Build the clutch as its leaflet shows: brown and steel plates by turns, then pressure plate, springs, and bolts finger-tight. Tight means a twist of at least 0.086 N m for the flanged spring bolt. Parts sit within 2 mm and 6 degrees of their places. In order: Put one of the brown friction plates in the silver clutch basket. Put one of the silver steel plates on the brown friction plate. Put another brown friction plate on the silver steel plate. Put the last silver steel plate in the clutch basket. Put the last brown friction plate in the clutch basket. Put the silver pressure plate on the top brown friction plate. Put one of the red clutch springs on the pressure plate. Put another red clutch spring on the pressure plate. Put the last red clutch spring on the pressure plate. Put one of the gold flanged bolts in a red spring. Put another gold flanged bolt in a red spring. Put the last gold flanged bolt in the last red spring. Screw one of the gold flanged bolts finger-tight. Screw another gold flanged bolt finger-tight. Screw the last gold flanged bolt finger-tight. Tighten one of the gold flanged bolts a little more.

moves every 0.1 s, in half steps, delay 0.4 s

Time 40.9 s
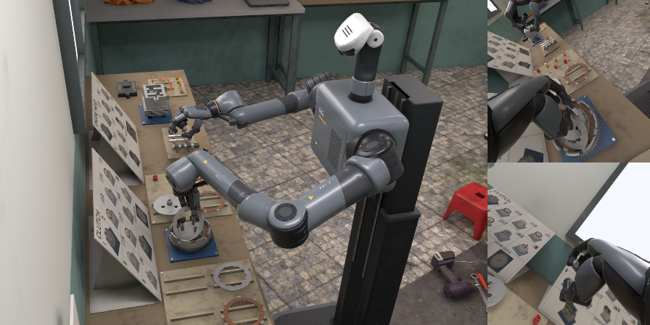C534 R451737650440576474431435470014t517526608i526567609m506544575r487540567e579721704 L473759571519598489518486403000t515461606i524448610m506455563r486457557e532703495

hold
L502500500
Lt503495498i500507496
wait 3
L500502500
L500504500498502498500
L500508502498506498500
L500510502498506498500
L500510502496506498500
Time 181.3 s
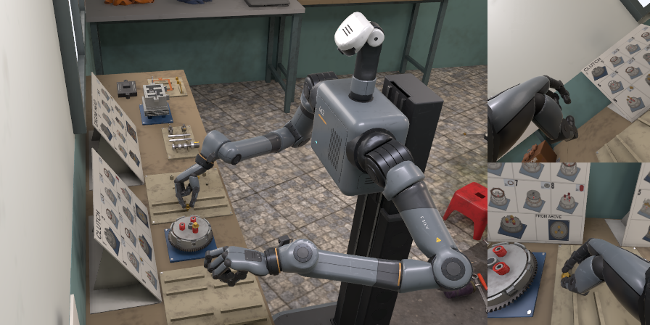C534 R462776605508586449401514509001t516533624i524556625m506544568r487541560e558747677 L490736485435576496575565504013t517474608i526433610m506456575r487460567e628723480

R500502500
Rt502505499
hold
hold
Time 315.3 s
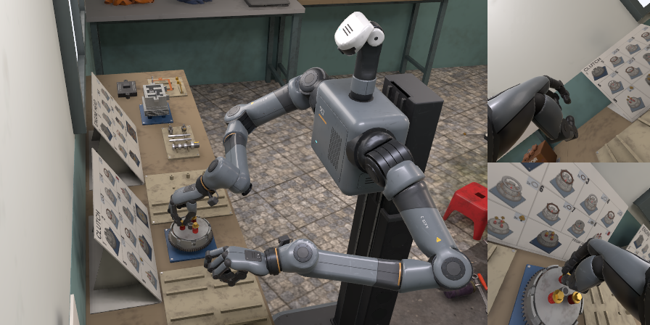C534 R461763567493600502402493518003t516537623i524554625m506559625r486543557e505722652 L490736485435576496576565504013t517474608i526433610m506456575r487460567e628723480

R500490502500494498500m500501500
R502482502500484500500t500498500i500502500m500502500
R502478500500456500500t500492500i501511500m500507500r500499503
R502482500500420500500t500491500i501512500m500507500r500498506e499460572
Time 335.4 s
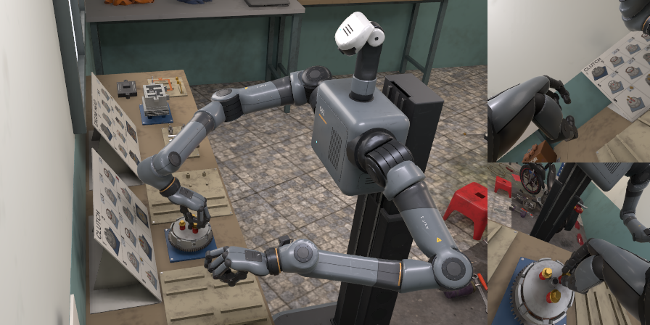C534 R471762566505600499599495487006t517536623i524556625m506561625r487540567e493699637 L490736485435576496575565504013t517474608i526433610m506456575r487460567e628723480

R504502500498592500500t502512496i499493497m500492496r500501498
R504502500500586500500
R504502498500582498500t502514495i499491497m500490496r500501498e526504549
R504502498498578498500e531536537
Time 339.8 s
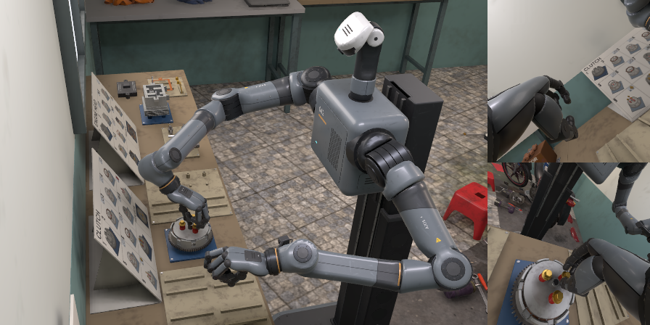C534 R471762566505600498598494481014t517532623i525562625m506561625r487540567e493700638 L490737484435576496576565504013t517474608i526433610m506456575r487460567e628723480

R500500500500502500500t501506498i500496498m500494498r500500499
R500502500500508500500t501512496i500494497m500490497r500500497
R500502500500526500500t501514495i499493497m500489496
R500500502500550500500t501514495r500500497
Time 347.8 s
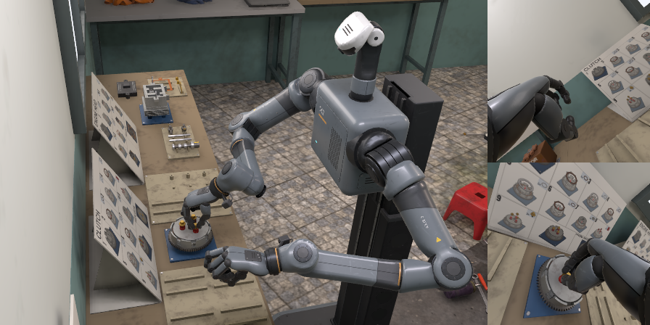C534 R472763564494600501402494519004t517537623i524555624m506560625r486543556e509728649 L490736485435576496576565504013t517474608i526433610m506456575r487460567e628723480

R502496502500444500500t500498500i500502500m500502500
R502498502498412500500t500495500i501506500m500505500r500500501e495454592
R503500506498396500500t500495501i501508500m500503500r500499505
R503498506498392500500t500495501r500499505
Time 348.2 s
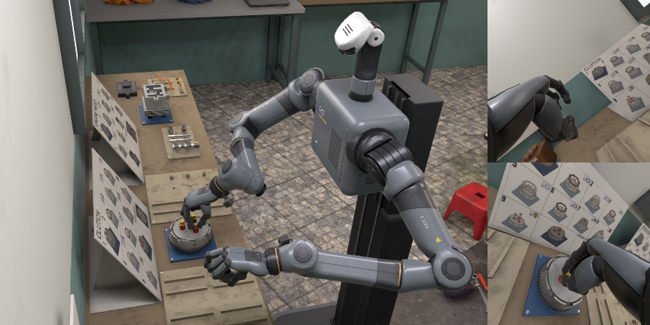C534 R472763564495600501401494512007t517536623i524557625m506561625r487542557e509728650 L490737485435576496576565504013t517474608i526433610m506456575r487460567e628723480

R504498504498392500500r500499506
R502498502498394500500r500499505e482412542
R498498502498406498500t500499500
R494496503498420498500r500500502
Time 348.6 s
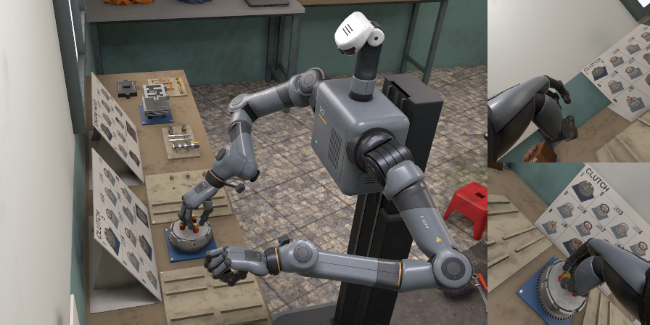C534 R472762565495600499409495458016t517532623i525562625m506565625r487542559e508719667 L490736485435576496575565504013t517474608i526433610m506456575r487460567e628723480

R496498504498426500500r500500501
R496498502498428500500
R496496500498426500500e480502460
R496496498498420500500e483534448
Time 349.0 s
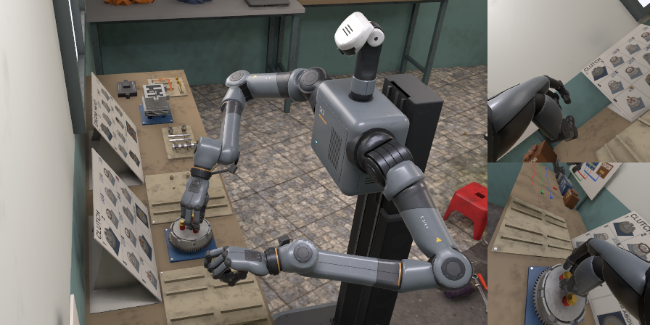C534 R472763566498600497472496404020t517529624i525565625m506565625r487540566e505702676 L490736485435576496575565504013t517474608i526433610m506456575r487460567e628723480

R498500498500408498500
R498500498500396498500t500502500i500499500m500499500
R498496496500392498500t500506499i500497499m500497499r500500499
R498498496500398498500t500503500i500496500m500496500r500500501
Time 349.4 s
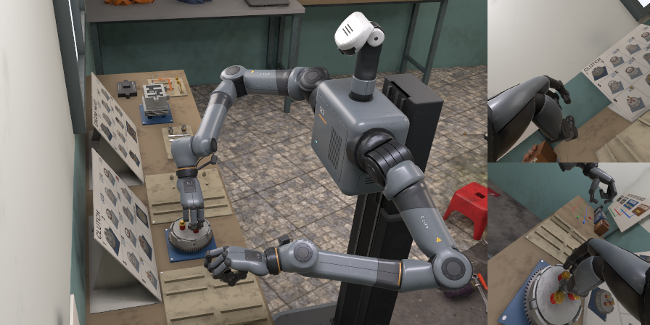C534 R471762566500600495528496404021t517529624i525565625m506565625r487540566e499695671 L490736485435576496575565504013t517474608i526433610m506456575r487460567e628723480

R498500496500414500500t500504500i500495500m500495500
R500502498502438500500t500503500m500495500r500500501e495488425
R502502500502470500500t500504500i500495500m500494500
Rt500504500i500495500m500499499
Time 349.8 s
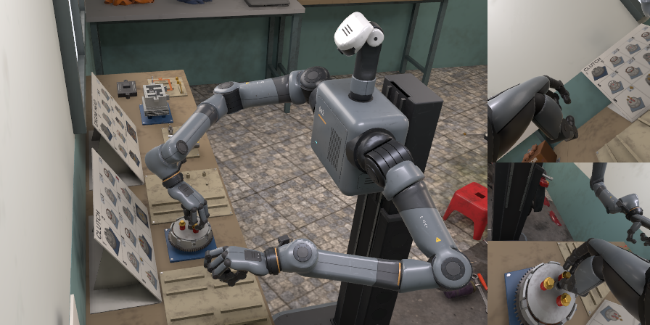C534 R471762566504600497586495450015t517532623i525564624m506563624r487540566e495701652 L490736485435576496576565504013t517474608i526433610m506456575r487460567e628723480

R500500502t500499500i500495500
R500500502502502500500i499494500m500501499
Rt501506498i500497498m500495498r500500499
R500500500500508500500t501509498i500498498m500493498r500500498
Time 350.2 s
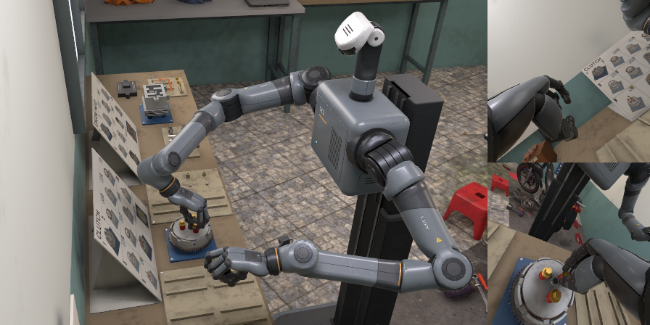C534 R471763565506600499599494485008t517535624i525558625m506559625r487540567e493699636 L490737484435576496575565504013t517474608i526433610m506456575r487460567e628723480

R498502502500526500500t501509498r500500497
R500502502500548500500t501509497i500497499m500493497r500500497
R502502502500574500500i500495499m500492497r500500497
R504500502500594500500t500509497r500500497e516502606
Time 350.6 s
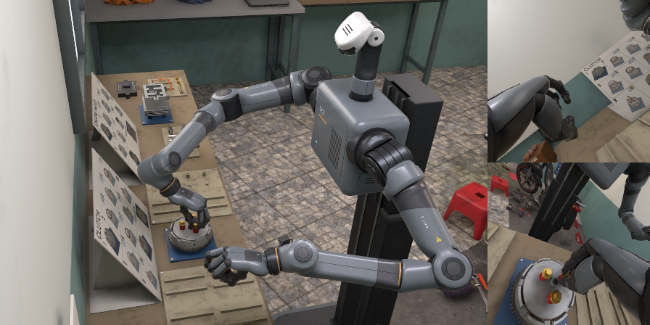C534 R471763566505600499598495483006t517535623i524555625m506560625r487540567e493699636 L490736485435576496575565504013t517474608i526433610m506456575r487460567e628723480

R504500502500602500500t500510497i500495498m500491496
R504502502500602498500t500511497i500494498r500501498
R504502502500594498500t501512496m500490496r500501498e527480581
R504502502500586500500t501513495i499493497
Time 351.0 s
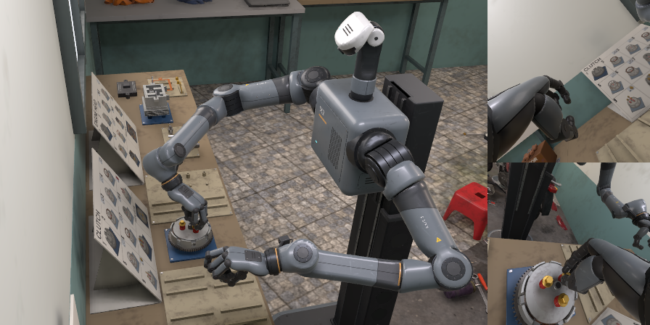C534 R471763566504600498582495443004t517537623i524556625m506559625r487540563e494701648 L490736485435576496575565504013t517474608i526433610m506456575r487460567e628723480

R504502500498580500500t501514495m500489495r500501498e528508549
R504502500498578498500t501515495i499492497m500488495e533540537
R504502498500580498500t501516494
R504502498500588498500t502517494i499491497r500501499
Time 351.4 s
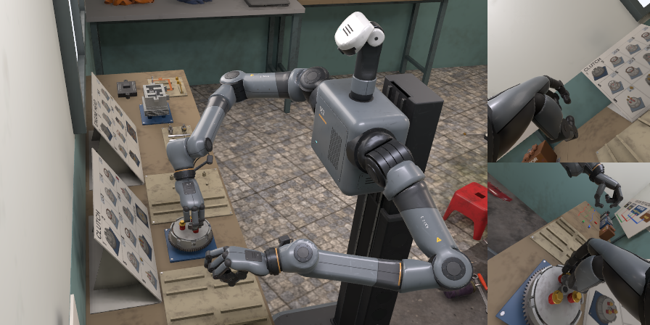C534 R472763566501600496522496403004t517537623i524556625m506560625r487541560e499698668 L490736485435576496575565504013t517474608i526433610m506456575r487460567e628723480

R504502496500596500500t502518493i499490496m500488494
R502502496500600500500
R500502496500602498500
R500502496500604498500
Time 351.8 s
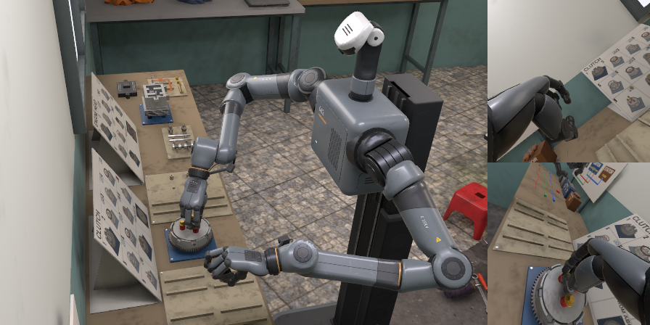C534 R472763565499600496470495405004t517538623i524556625m506559625r487542558e505704676 L490736485435576496576565504013t517474608i526433610m506456575r487460567e628723480

R498502498502600498500e495544407
R498502498502586500500e490524415
R498502498502566500500t501518493r500500499
R500502500500538498500
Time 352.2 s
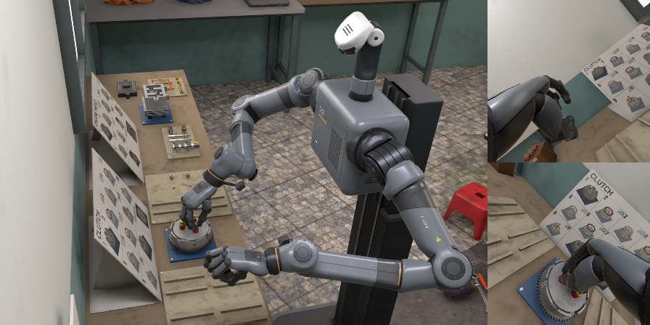C534 R472763565495600498409495460003t517538623i524556625m506559625r486543558e510722669 L490736485435576496576565504013t517474608i526433610m506456575r487460567e628723480

hold
hold
R502500500t501514495i499493497m500490496
R502500500500496500500t500505499i500497499m500497499
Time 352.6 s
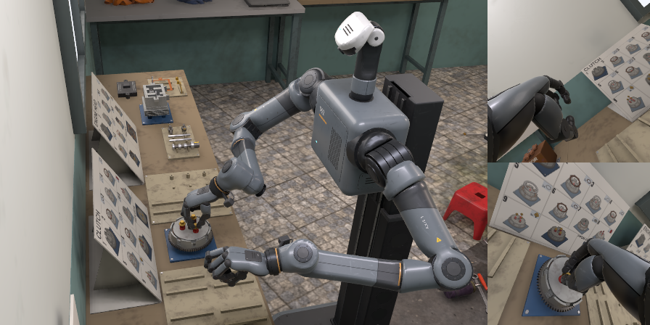C534 R472763564494600501401494513003t517538623i524555624m506559625r486543558e510729651 L490737485435576496576565504013t517474608i526433610m506456575r487460567e628723480

R502498500500488500500t500499500i500501500m500501500
R502496500500474500500t500499500
R502496502500444500500t500498500i500502500m500502500e492472562
R502498504498414500500t500498500i500502500m500502500
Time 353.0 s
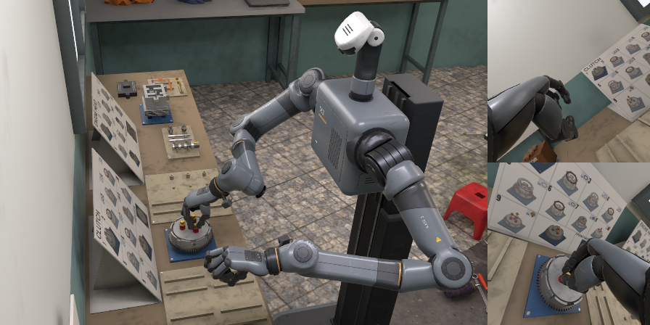C534 R472763564495600501402495518004t517538623i524556625m506559625r486543557e510730649 L490736485435576496576565504013t517474608i526433610m506456575r487460567e628723480

R503498506498402500500t500494500i501507500m500505499r500499502
R503498506498400500500t500493500i501507500m500504499r500499505e498436584
R502498504498398500500r500499505
R500498502498400500500r500499506
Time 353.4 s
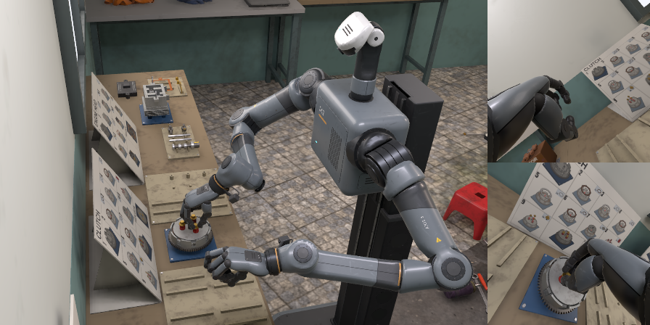C534 R472763564495600500401495486008t517535623i524558625m506562625r486543557e509727656 L490737485435576496575565504013t517474608i526433610m506456575r487460567e628723480

R498498502498410500500i500501500r500499505
R496498504498418500500
R493498505498422500500
R494498503498424500500r500500501
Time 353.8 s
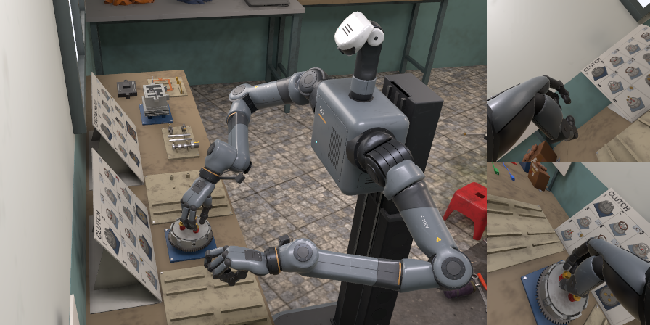C534 R473763565497600497438496421020t517529623i525565625m506566624r487541562e508714674 L490736485435576496575565504013t517474608i526433610m506456575r487460567e628723480

R496498502498424498500
R496496500500414498500
R496496498500404500500t500501500i500498500m500499500
R496496496500400498500t500504499m500498499
